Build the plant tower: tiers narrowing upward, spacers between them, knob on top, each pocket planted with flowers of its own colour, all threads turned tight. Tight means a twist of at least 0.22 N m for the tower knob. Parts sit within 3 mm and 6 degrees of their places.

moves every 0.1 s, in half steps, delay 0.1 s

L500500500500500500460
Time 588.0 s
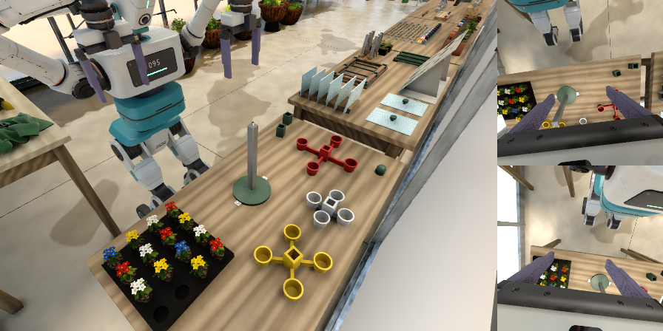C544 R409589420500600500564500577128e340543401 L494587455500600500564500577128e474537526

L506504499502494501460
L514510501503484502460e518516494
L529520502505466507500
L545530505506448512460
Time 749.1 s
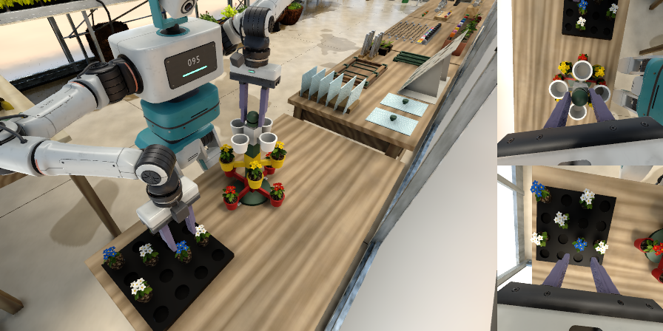C544 R457648333500600500565500576053e382576341 L503607407498600497409499542046e531532482

L503502502504408498500
L500498500498390499500e467466507
L500500500498386499500
L500500500500384500500
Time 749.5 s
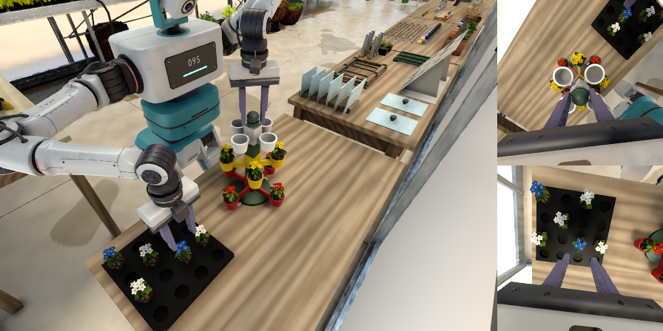C544 R457648333500600500565500576053e382576341 L503608408500600500403500474046e524526478

L500500500500384500500e458468502
L500500500500386500500
L500500500500386500500
L500500500500386500500e467480497
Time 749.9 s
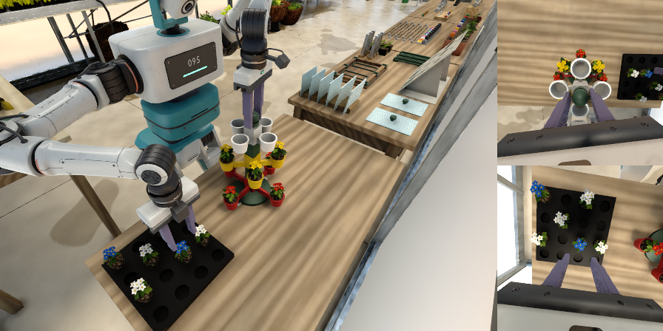C544 R457648333500600500565500576053e382576341 L503608408500600500459500409046e515520479

L500500500501386498500e486492499
L500500500501384498500e498500499
L500500500500384500500e503502500
L500500500500386500500
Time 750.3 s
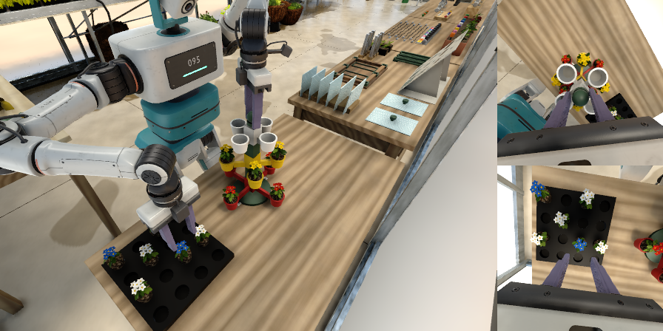C544 R457648333500600500565500576053e382576341 L503608408500600500545500411046e511517479

L500500500500394500460
L498498499500434500460
L500500500500478500460
hold
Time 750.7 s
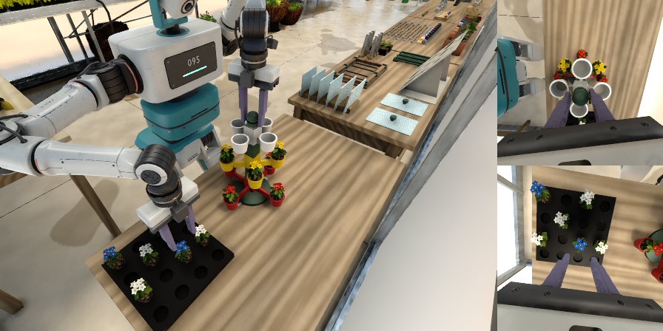C544 R457648333500600500565500576053e382576341 L503607408500600500589500454046e505515478

L500500500500500500460
hold
L500500500500508500500
L500500500500550500500
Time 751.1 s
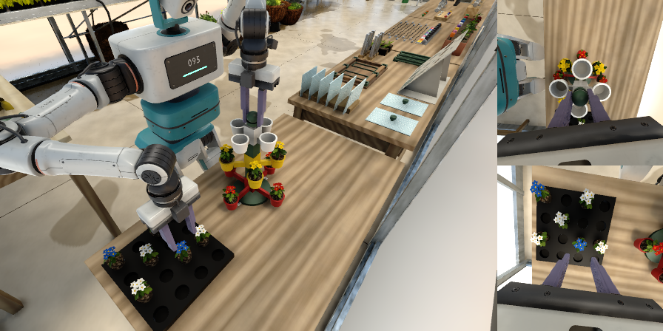C544 R457648333500600500565500576053e382576341 L503608408500600500589500454036e505515478

L500500500500592500500
L500500500500610500500
L500500500500614500500
L500500500500614500500
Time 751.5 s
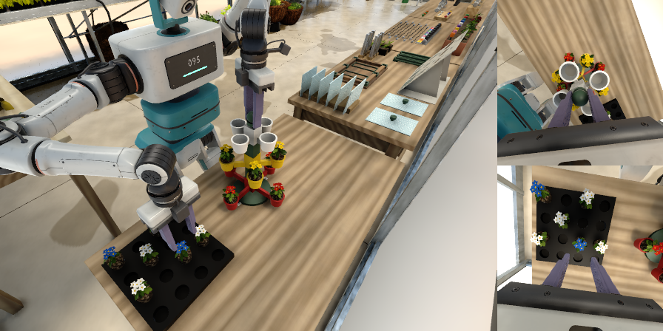C544 R457648333500600500565500576053e382576341 L503608408500600500539500408036e513518479

L499500502500612500500
L499500502500612500500
L499500502500614500500
L499500502502614501500
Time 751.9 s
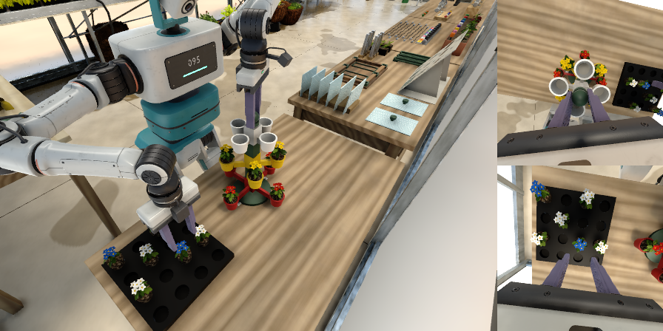C544 R457648333500600500565500576053e382576341 L503608408500600500454500411036e523526479

L499500502502614501500e527530495
L499500502500614500500
L499500502500612500500
L500500503502612501500
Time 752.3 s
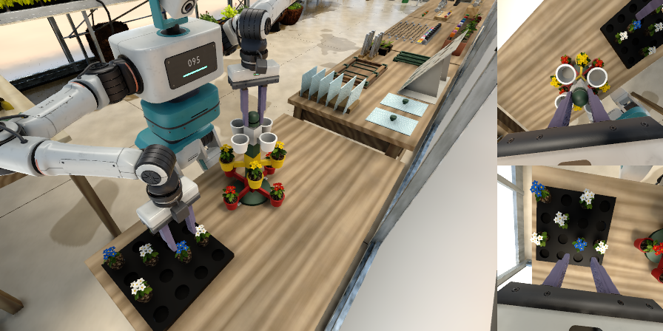C544 R457648333500600500565500576053e382576341 L503608407500600500402500478036e530533478

L500500503502614501500e519528492
L500500503500614500500
L500500503502614501500
L500500503502614501500
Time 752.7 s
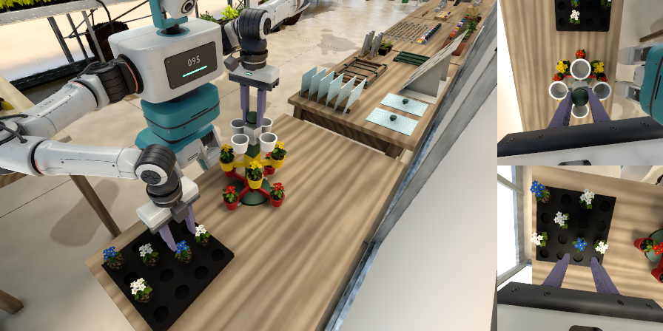C544 R457648333500600500565500576053e382576341 L503608407500600500421500561036e534540476

L500500503500614500500e511526493
Re500496500 L502500501500612500500
L502500501502612501500
L502500501500614500500
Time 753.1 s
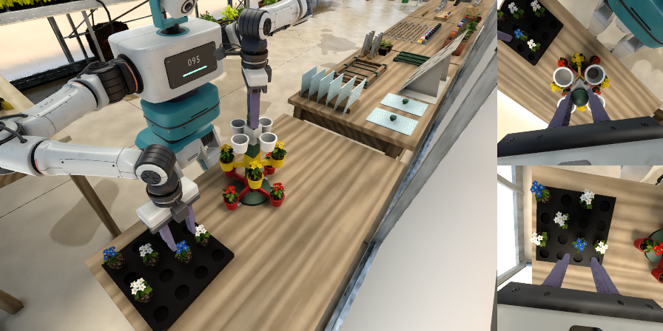C544 R457648333500600500565500576053e382576341 L503608408500600500495500600036e537546474

L502500501500614500500
L502500501500614500500
L502500501500614500500e504520495
L502500501500614500500
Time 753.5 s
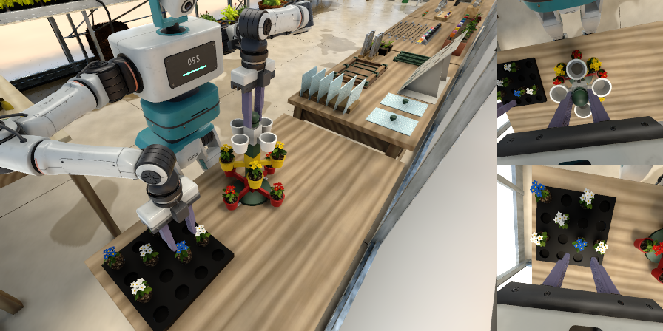C544 R457648333500600500565500576053e382576341 L503608408500600500566500575036e540552472

L500500500500612500500
L500500500500612500500
L500500500500606500500
L500500500500566500500
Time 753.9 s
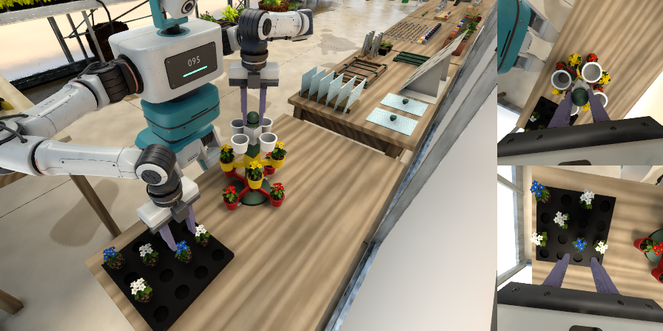C544 R457648333500600500565500576053e382576341 L503608408500600500599500488036e540557471

L500500500500522500500
hold
hold
L500500500500500500510
hold
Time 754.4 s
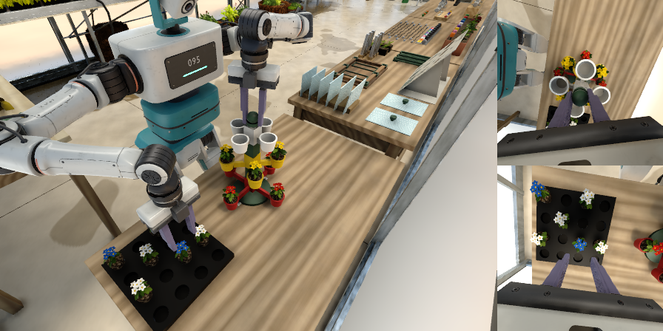C544 R457648333500600500565500576053e382576341 L503608408500600500595500470036e541559470

hold
hold
L500500500500476500500e499488504
L500500500500430500500
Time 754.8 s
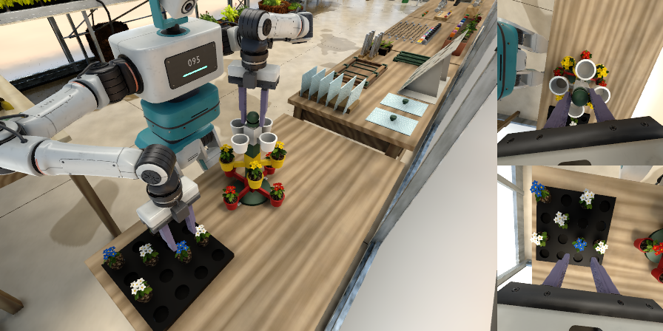C544 R457648333500600500565500576053e382576341 L503608408500600500596500472046e541559470

L500500500500400500500
L500502500500392500500
L500500500500390500500
L500500500500390500500e494476508
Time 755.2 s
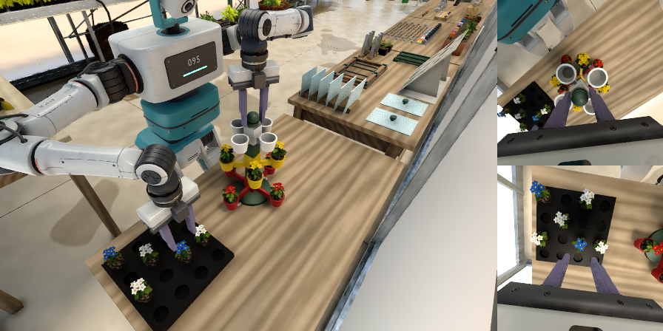C544 R457648333500600500565500576053e382576341 L503608408500600500590500544046e540555471

L500500500500390500500
L500500500500390500500
L499500502500392500500e491474508
L500498500500392500500
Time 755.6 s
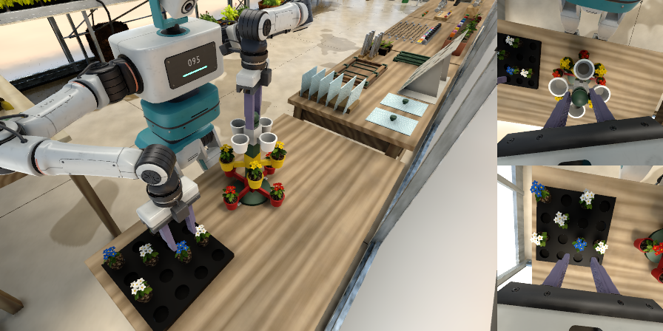C544 R457648333500600500565500576053e382576341 L503608408500600500536500593046e539550473

L500498500500390500500
L500500500500390500500
L500500500500392500500e488470509
L500500500500392500500
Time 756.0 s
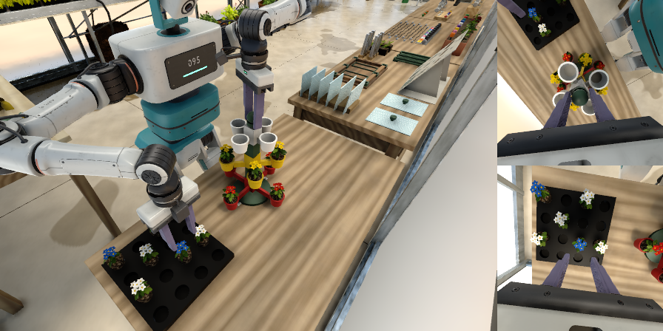C544 R457648333500600500565500576053e382576341 L503608408500600501446500584046e536544475

L498500499498390499500
L500500500498390499500
L500500500500390500500e480468509
L500500500500390500500
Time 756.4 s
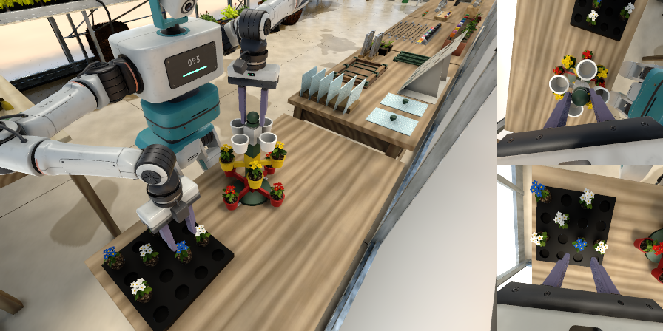C544 R457648333500600500565500576053e382576341 L503608408501600500403500525046e533538476

L500498500500392500500
L500500500500392500500
L500500500500390500500
L500500500500390500500e469464506
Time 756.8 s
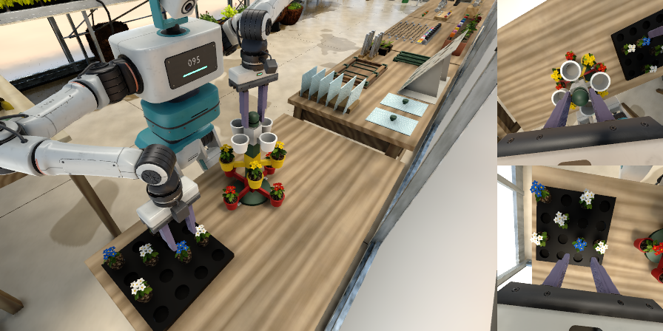C544 R457648333500600500565500576053e382576341 L503608408500600500423500436046e529531478

L500500500500392500500
L500500500500392500500
L500500500501390498500
L500498500501390498500
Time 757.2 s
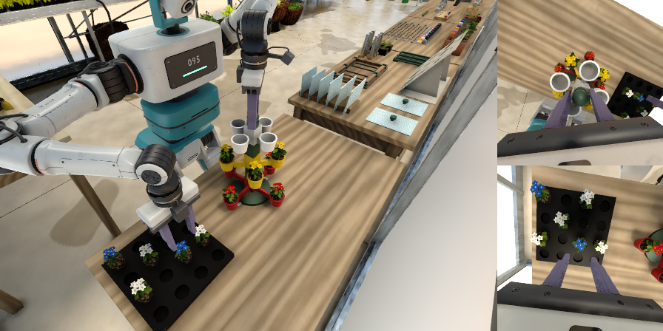C544 R457648333500600500565500576053e382576341 L503608408500600500496500400046e522524479

L498498499500392500500
L500500500500392500500
L500500500500416500460e457478499
L500500500500460500460
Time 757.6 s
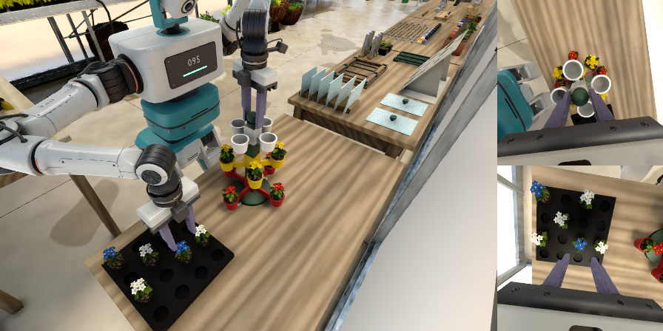C544 R457648333500600500565500576053e382576341 L503608408500600500570500429046e513518479

L500500500500492500460
L500500500500500500460
L500500500500502500490
L500500500500502500490
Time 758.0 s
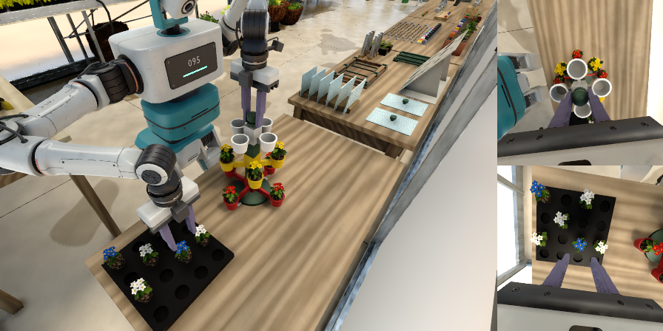C544 R457648333500600500565500576053e382576341 L503608408500600500577500436036e510517479

L500500500500526500490
L500500500500572500500
L500500500500602500500
L500500500500610500500
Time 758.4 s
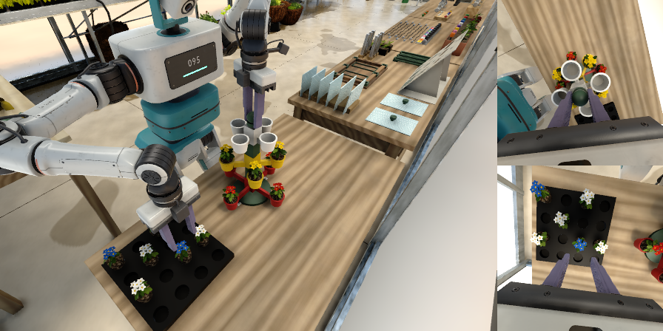C544 R457648333500600500565500576053e382576341 L503608408500600500558500418036e513519479

L500500500500610500500
L500500500500610500500
L500500500500612500500
L500500500499612502500e531528499
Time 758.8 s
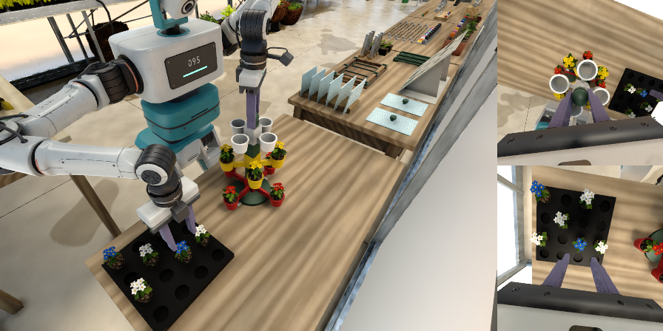C544 R457648333500600500565500576053e382576341 L503608408500600501467501406036e523525478

L499500502499610502500
L499500502500610500500
L499500502500612500500
L499500502500612503500
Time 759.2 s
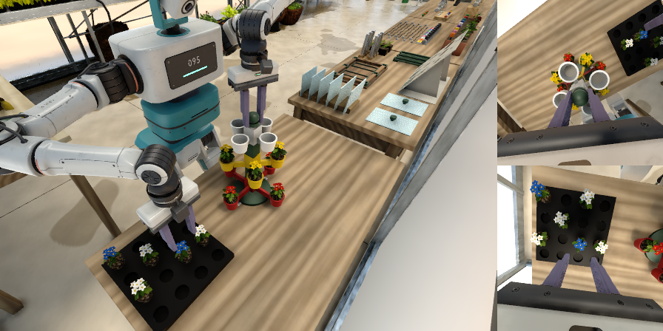C544 R457648333500600500565500576053e382576341 L503608408501600500407501464036e529532477

L499500502502612501500e519528495
L499500502500612500500
L499500502502610501500
L500500503502610501500
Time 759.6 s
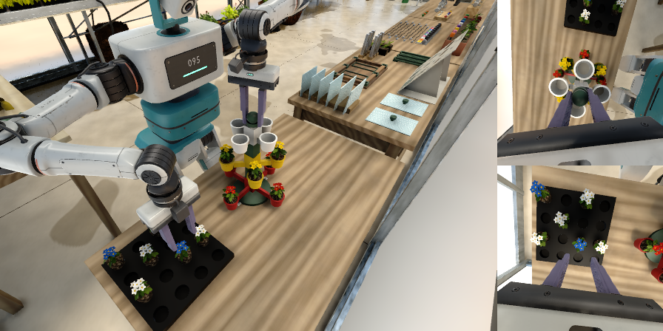C544 R457648333500600500565500576053e382576341 L503608408501600500412501547036e534539476

L500500503502612501500e513526493
L502500501502612501500
L500500500502612501500
L502500501502612501500e508524493
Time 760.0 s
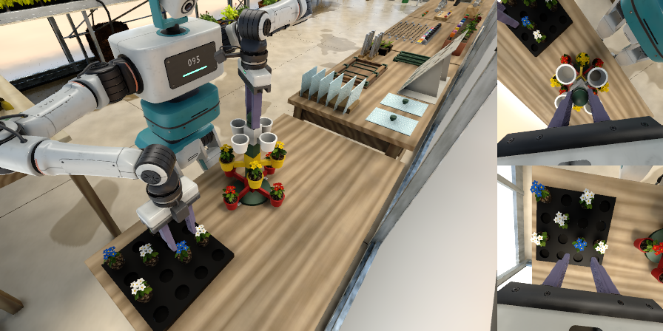C544 R457648333500600500565500576053e382576341 L503608408500600500467500594036e537545475

L502500501502612501500
L502500501502610501500
L502502501502610501500
L502502501501612498500e503518490
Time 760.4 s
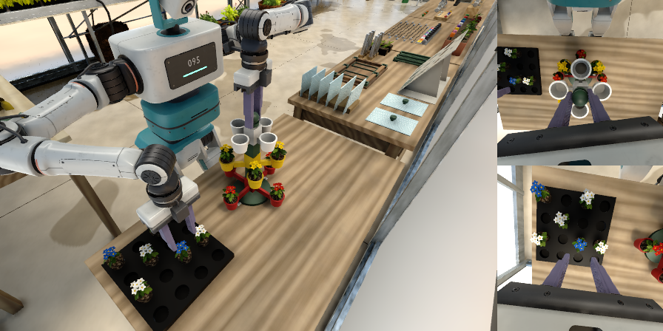C544 R457648333500600500565500576053e382576341 L503608408500600500559500581036e539551473

L502502501501612498500
L500502500500612500500
L502502501501612498500
L500502500501612498500
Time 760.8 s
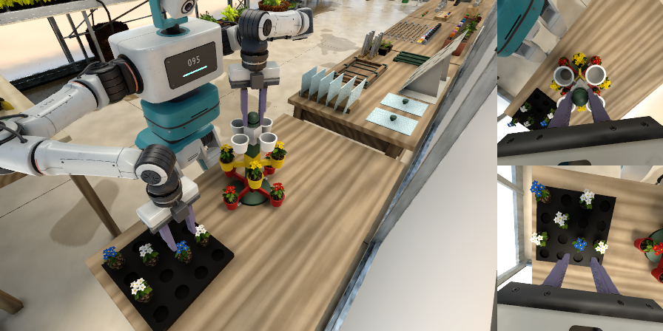C544 R457648333500600500565500576053e382576341 L503608408500600500600500508036e540556471

L500502500500586500500e501510496
L500502500500540500500
hold
hold
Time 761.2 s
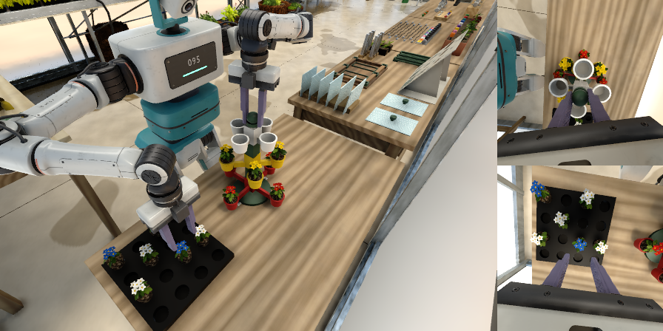C544 R457648333500600500565500576053e382576341 L503608408500600500591500460036e541559470

L500500500501500498510
hold
L500500500500500500500
hold
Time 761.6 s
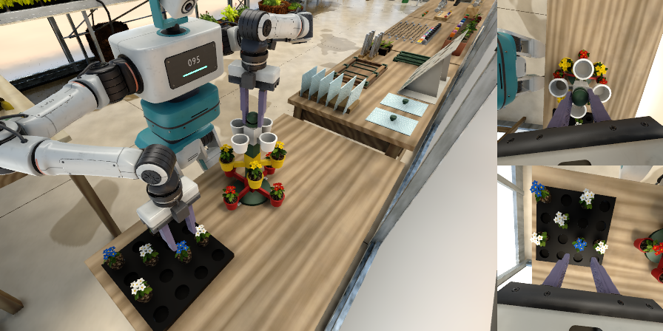C544 R457648333500600500565500576053e382576341 L503608408500600500591500459046e541559470

L500500500500492500500
L500500500500452500500
L500500500501410498500
L500500500501392498500
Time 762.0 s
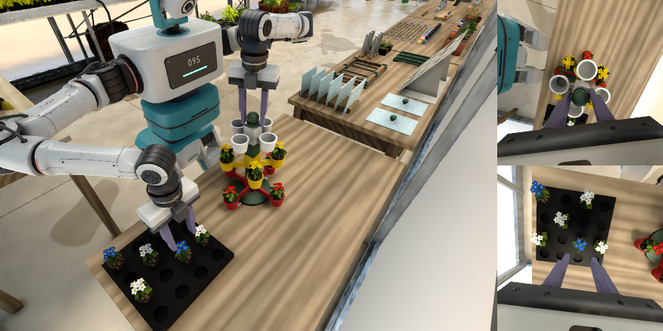C544 R457648333500600500565500576053e382576341 L503608408500600500599500484046e541558470

L500500500500390500500e495476509
L500500500500388500500
L500500500498388499500
L500500500500388500500
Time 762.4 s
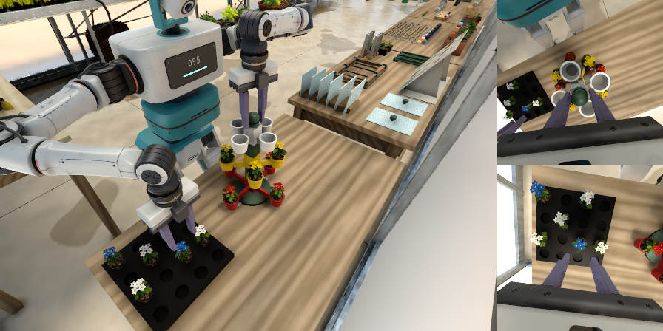C544 R457648333500600500565500576053e382576341 L503608408500600500577500564046e539553472

L500500500500388500500
L500500500500390500500e493472509
L500500500500390500500
L499498502500388500500
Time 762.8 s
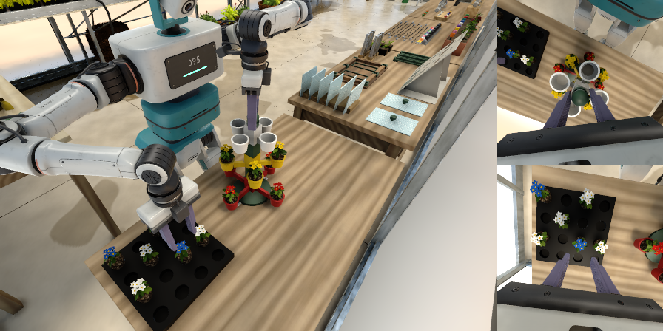C544 R457648333500600500565500576053e382576341 L503608408500600500513499599046e538548473

L500500500500388500500
L500500500498390499500e488472509
L500500500498390499500
L500500500500388500500
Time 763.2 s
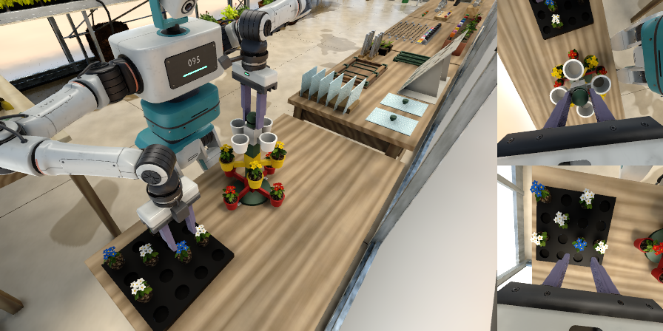C544 R457648333500600500565500576053e382576341 L503608408500600500426500567046e536543475

L498500499500388500500e482470506
L498498499500388500500
L500498500500388500500
L502500501500390500500e478468508
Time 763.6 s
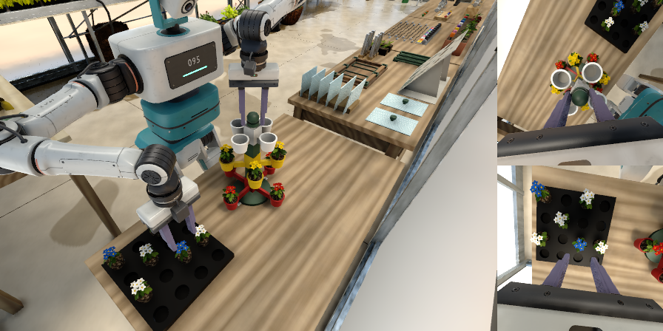C544 R457648333500600500565500576053e382576341 L503608408500600500401500487046e532536476

L500500500500390500500
L498500499498388499500
L500500500500388500500
L502500501500390500500e466466504
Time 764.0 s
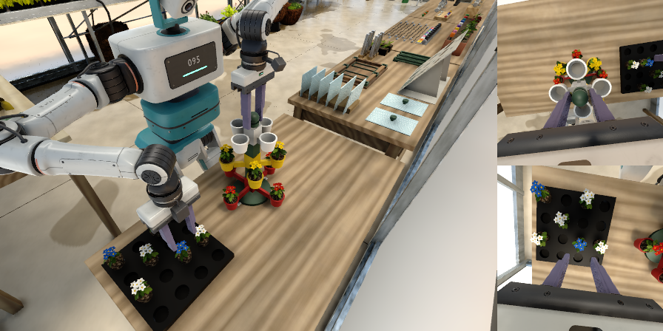C544 R457648333500600500565500576053e382576341 L503608408500600500445500417046e527529478

L500500500501390498500
L497500500501390498500
L500500500500388500500
L502500501500388500500
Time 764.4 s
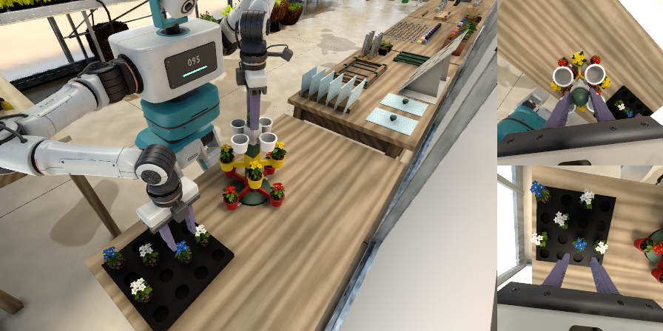C544 R457648333500600500565500576053e382576341 L503608408500600500526500404046e519522478

L500500500500398500460
L498498499500438500460
L500500500500478500460
L500500500500496500460
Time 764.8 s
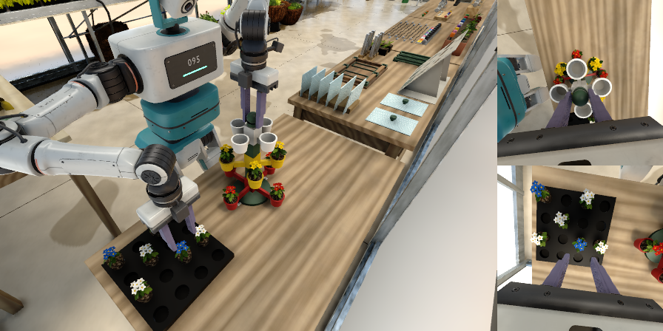C544 R457648333500600500565500576053e382576341 L503608408500600500577500436037e512518478

L500500500500508500500
L500500500500550500500
L500500500500592500500
L500500500500608500500e537526501
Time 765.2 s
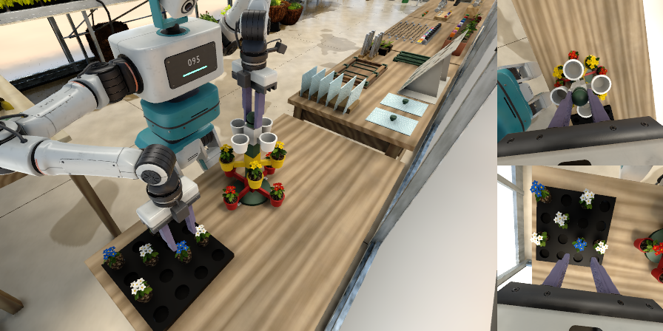C544 R457648333500600500565500576053e382576341 L503608408500600500558500418036e514519478

L500500500500610500500
L500500500500612500500
L500500500502612501500
L500500500502610501500
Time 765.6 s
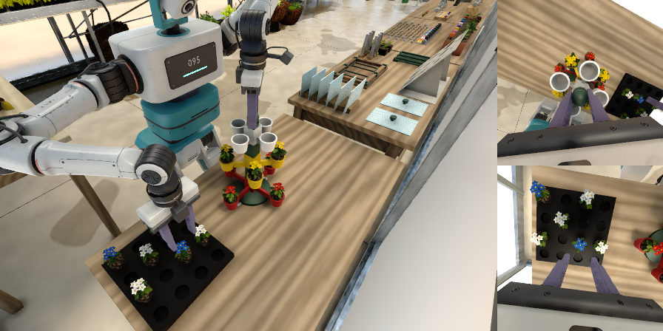C544 R457648333500600500565500576053e382576341 L503608408501600500476500403035e522525478

L500500500502610501500e528528497
L500500500502612501500
L500500500502612501500
L500500500502610501500
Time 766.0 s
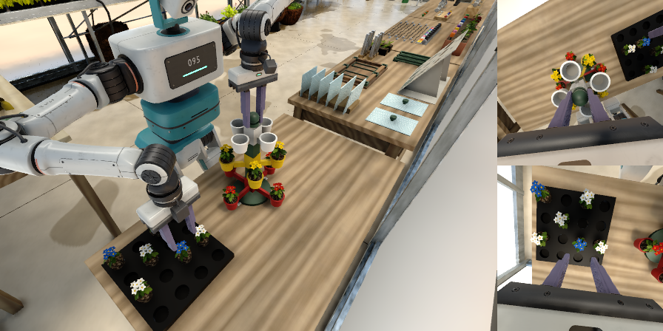C544 R457648333500600500565500576053e382576341 L503608408500600500411500454035e529532477

L500500500500610500500e519528495
L500500500500612500500
L500502500502612501500
L500502500502612501500
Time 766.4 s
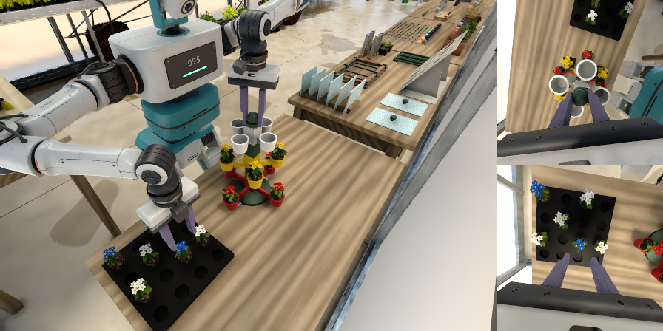C544 R457648333500600500565500576053e382576341 L503608408500600500407500537035e534539476

L500502500502612501500e512524494
L500502500502612501500
L499502502502610501500
L499502502502610501500
